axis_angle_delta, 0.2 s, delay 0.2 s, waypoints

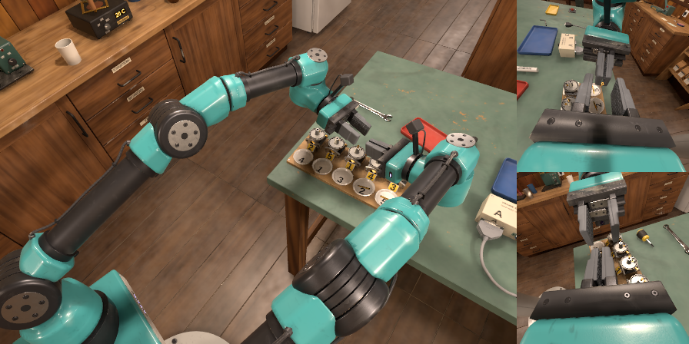R 820 -67 1033, 0 98 -21, 100 0 1, 3. L 821 -20 1053, 0 -98 -20, -100 0 0, 32. Camera 293 -331 1692, 33 50 -80, 75 -65 -9

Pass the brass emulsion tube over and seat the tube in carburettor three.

right position: 0.0 -0.1 -0.1; rotation: -0.49 0.81 0.32 0.3; gripper: 0.0
left position: -0.1 -2.3 -0.6; gripper: 1.4
